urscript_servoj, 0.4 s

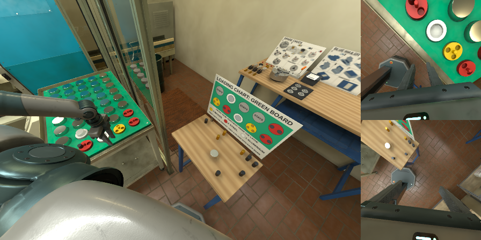R joints 130 75 -95 139 -58 104 -113, 333 -359 485, 0 0 -100, 0 -100 0, 128. L joints 42 98 -82 121 73 -53 146, 300 570 112, 0 0 -100, 89 45 0, 38. Torso joints 942. Base. Head 25 50. Camera 123 33 763, 58 27 -77, 42 -91 0
servoj([2.2741, 1.3160, -1.6647, 2.4213, -1.0042, 1.8119, -1.9734]) # right
rq_move(0) # right
servoj([0.7289, 1.7178, -1.4336, 2.1076, 1.2708, -0.9173, 2.5436]) # left
rq_move(180) # left
set_torso([0.942])
set_base([0.000, 0.000, 0.0000])
set_head([0.4368, 0.8714])

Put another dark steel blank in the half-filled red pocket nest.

servoj([2.2745, 1.3169, -1.6644, 2.4217, -1.0037, 1.8119, -1.9736]) # right
servoj([0.7654, 1.4839, -1.3343, 2.2462, 1.1413, -1.1825, 2.5561]) # left
set_base([0.000, 0.000, 0.0003])
